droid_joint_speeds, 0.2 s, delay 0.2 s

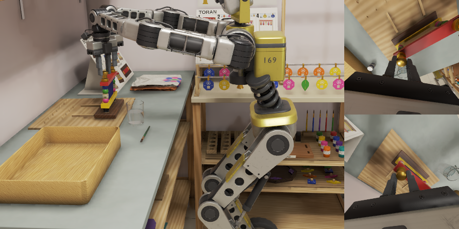R joints 101 13 -88 52 -84 100 162, 569 -102 196, 0 0 -100, -85 53 0, 27. L joints 103 7 -92 50 -79 98 3, 558 56 196, 0 0 -100, -66 -75 0, 27. Torso joints 317. Base. Camera 68 1805 591, 13 -94 -31, -99 -12 -4

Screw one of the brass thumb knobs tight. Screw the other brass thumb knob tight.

[-0.02, 0.00, 0.04, 0.00, -0.04, 0.01, -1.85, 0.62, 0.03, -0.01, -0.06, -0.03, 0.06, -0.02, 1.84, 0.67, 0.000, 0.000, 0.000, 0.00]
